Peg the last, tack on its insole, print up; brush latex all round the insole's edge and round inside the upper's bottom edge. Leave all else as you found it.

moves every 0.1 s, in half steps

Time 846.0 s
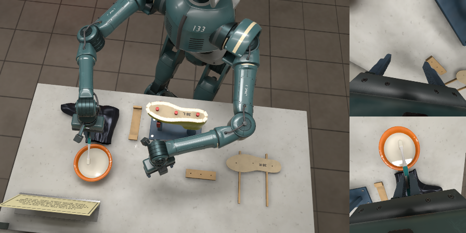C568 R428797348486598484401486504011e431752432 L498808316503600492591501541085e568753343

B500500493
B500500480
B500500465
B500500452
B500500442
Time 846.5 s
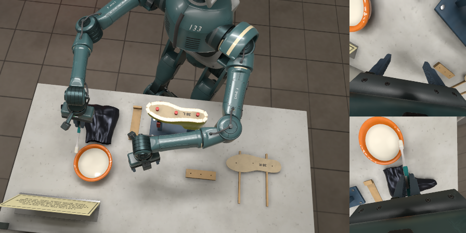C568 R415797362484598486402486516011e429752442 L480808322502600492595501530085e556753341

B500500435
B500500430
B500500428
B499500429
B499500434
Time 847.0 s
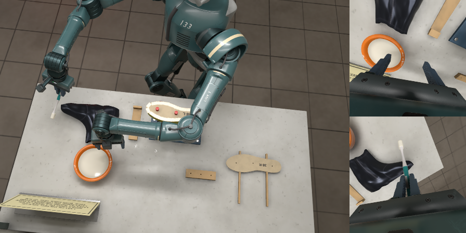C568 R393797399481598491410487542011e427752472 L445808342500600491600500503085e523753341

B500500441
B500500451
B500500463
B500500477
B500500490
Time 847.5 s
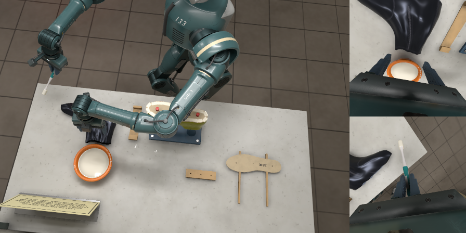C568 R385797421480598494417487554011e430752491 L428808357499600491599500489085e502753345

hold
hold
hold
hold
R506508501496496504500 L502508498
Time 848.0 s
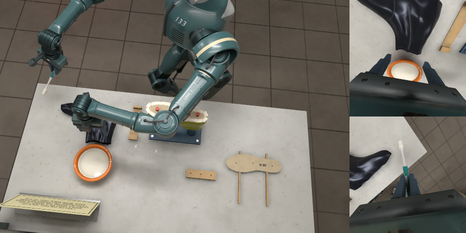C568 R385797421480598493417486554011e430752491 L428808357498600491599501489085e502753345

R518516502491492509500 L504518496
R530528505484486517500 L505532494500498498500
R542538504476482522500 L505540494
R552546505470480523500 L502536498
R556546505468478521500 L502524498
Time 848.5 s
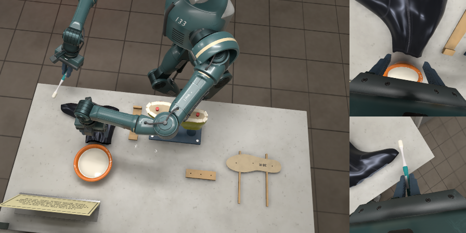C568 R396806422465589470413481545011e429762510 L429817356499600491599500490085e503756345

R560544503466476519500 L500512500
R560544501464476519500
R562546503463476515500
R562544503463476513500
R562542503461476509500
